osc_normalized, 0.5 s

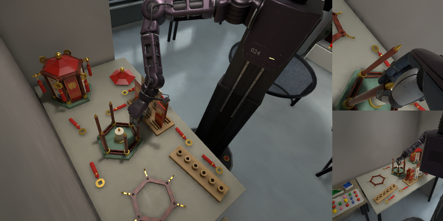R 466 -311 195, 0 -1 -100, 99 -15 0, 8, tips 12 28 104, 20 47 105, 5 49 105, -8 34 49, -18 34 44. Base. Camera 853 -21 910, -57 -25 -78, -54 83 12

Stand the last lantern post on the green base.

[-0.010, 0.000, -0.003, -0.005, -0.017, 0.000, 0.76, -0.001, -0.060, 0.012, 0.009, 0.036, 0.007, 0.002, 0.045, 0.013, -0.006, 0.012, -0.014, -0.001, 0.006, -0.004, 0.000, 0.000, 0.000]
